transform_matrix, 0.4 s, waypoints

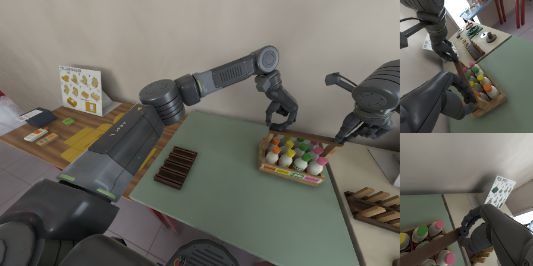R 544 -289 196, 0 1 -100, 65 -76 0, 22, tips 15 29 124, 24 65 125, 6 65 125, -10 41 59, -22 40 54. L 541 -89 196, -1 0 -100, 3 100 0, 21, tips 15 -28 125, 23 -65 125, 6 -65 125, -10 -41 60, -21 -41 54. Base. Camera 103 29 513, 67 27 -69, 35 -94 -2
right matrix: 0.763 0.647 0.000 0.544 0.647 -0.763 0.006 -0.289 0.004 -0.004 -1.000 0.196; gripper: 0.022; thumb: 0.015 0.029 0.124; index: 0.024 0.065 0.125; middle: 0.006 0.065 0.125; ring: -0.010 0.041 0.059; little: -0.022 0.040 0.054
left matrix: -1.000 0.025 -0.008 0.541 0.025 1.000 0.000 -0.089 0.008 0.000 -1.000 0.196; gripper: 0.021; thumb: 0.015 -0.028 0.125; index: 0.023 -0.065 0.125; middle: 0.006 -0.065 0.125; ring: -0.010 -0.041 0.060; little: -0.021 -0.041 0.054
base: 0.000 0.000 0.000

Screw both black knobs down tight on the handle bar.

right matrix: 0.590 0.808 0.003 0.543 0.808 -0.590 0.000 -0.289 0.002 0.002 -1.000 0.197; gripper: 0.025; thumb: 0.015 0.027 0.124; index: 0.024 0.066 0.125; middle: 0.006 0.068 0.125; ring: -0.010 0.042 0.059; little: -0.021 0.040 0.054
left matrix: -0.980 -0.201 -0.002 0.540 -0.201 0.980 -0.001 -0.090 0.002 -0.001 -1.000 0.197; gripper: 0.024; thumb: 0.015 -0.027 0.125; index: 0.024 -0.065 0.125; ring: -0.010 -0.041 0.061
